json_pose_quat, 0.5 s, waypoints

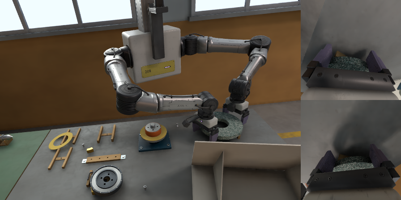R 489 54 29, 0 -1 -100, -98 -21 0, 94. L 444 263 28, -1 1 -100, 98 22 -1, 94. Base. Camera 1073 -371 627, -83 26 -49, 34 94 -9
{"right": {"position": [0.489, 0.054, 0.029], "rotation": [0.004, 0.778, -0.629, 0.002], "gripper": 0.094}, "left": {"position": [0.444, 0.263, 0.028], "rotation": [0.005, -0.626, -0.780, -0.001], "gripper": 0.094}, "base": [0.000, 0.000, 0.000]}

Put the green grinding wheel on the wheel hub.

{"right": {"position": [0.488, 0.060, 0.095], "rotation": [-0.002, 0.778, -0.629, -0.001]}, "left": {"position": [0.446, 0.250, 0.094], "rotation": [0.002, -0.629, -0.777, 0.001]}}
